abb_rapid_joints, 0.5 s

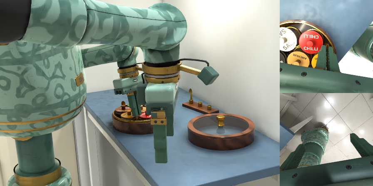R joints 80 59 -97 114 -130 92 -151, 386 -277 224, 0 0 -100, 0 -100 0, 110. L joints -27 7 16 126 57 -112 -10, 223 313 71, 15 -11 -98, -62 -79 -1, 4. Torso joints 519. Base. Camera 478 -1024 550, -17 94 -29, 99 16 -5
T_ROB_R: MoveAbsJ [80.1,59.3,-97.0,114.3,-129.8,92.4,-150.9], vmax, fine, tool0;
T_ROB_R: g_MoveTo 110.0;
T_ROB_L: MoveAbsJ [-26.9,6.7,15.5,126.0,57.2,-112.1,-9.5], vmax, fine, tool0;
T_ROB_L: g_MoveTo 3.8;
Set_torso [519.3];
Set_base [0.0,0.0,0.0];

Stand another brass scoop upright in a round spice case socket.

T_ROB_L: MoveAbsJ [-27.0,6.7,15.2,125.4,56.2,-110.8,-10.2], vmax, fine, tool0;
T_ROB_L: g_MoveTo 28.9;
Set_base [0.0,-0.1,0.0];
